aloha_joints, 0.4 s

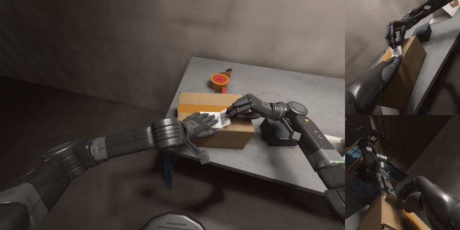R joints 40 37 -31 66 -37 84 88, 482 -169 166, -1 86 -50, -1 50 86, 0, tips 15 40 124, 24 52 125, 7 51 125, -11 43 56, -22 42 51. L joints 49 21 -68 118 23 -75 42, 404 -57 103, 13 -11 -99, -77 62 -16, 31, tips 55 -104 74, 27 -144 96, 4 -155 100, -18 -145 97, -40 -123 85. Torso joints 279. Base. Head 5 47. Camera 95 6 605, 64 6 -76, 9 -100 -1
[0.848, 0.370, -1.179, 2.067, 0.402, -1.307, 0.729, 0.32, 0.055, -0.104, 0.074, 0.027, -0.144, 0.096, 0.004, -0.155, 0.100, -0.018, -0.145, 0.097, -0.040, -0.123, 0.085, 0.691, 0.648, -0.537, 1.148, -0.643, 1.464, 1.536, 0.00, 0.015, 0.040, 0.124, 0.024, 0.052, 0.125, 0.007, 0.051, 0.125, -0.011, 0.043, 0.056, -0.022, 0.042, 0.051, 0.279, 0.000, 0.000, 0.000, 0.089, 0.820]

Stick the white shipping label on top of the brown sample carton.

[0.856, 0.365, -1.181, 2.054, 0.427, -1.319, 0.721, 0.30, 0.056, -0.104, 0.074, 0.026, -0.141, 0.099, 0.006, -0.156, 0.097, -0.017, -0.144, 0.098, -0.040, -0.123, 0.085, 0.694, 0.648, -0.537, 1.144, -0.642, 1.467, 1.536, 0.03, 0.015, 0.038, 0.124, 0.023, 0.056, 0.125, 0.007, 0.055, 0.125, -0.011, 0.043, 0.055, -0.022, 0.041, 0.051, 0.279, 0.000, 0.000, 0.000, 0.088, 0.820]
